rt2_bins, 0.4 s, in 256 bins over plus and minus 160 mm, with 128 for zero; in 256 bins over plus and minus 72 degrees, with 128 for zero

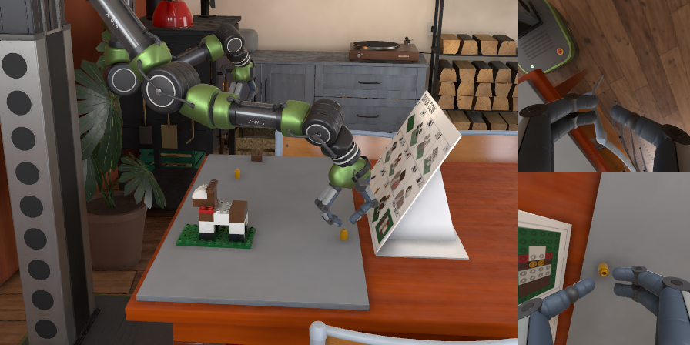R 683 -360 47, -6 -2 -100, -94 -34 6, 22, tips 0 -20 129, 12 19 130, -12 19 131. L 389 397 120, 0 0 -100, 51 86 0, 16, tips 0 17 129, 12 -16 131, -12 -16 131. Base. Camera 602 -1667 610, -8 94 -33, 100 8 0

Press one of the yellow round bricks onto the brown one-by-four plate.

0 129 125 113 128 128 128 211 128 128 128 128 128 128 128 128 128 128 128 128 128 128 128 223 128 128 128 128 128 128 128 128 128 128 128 128
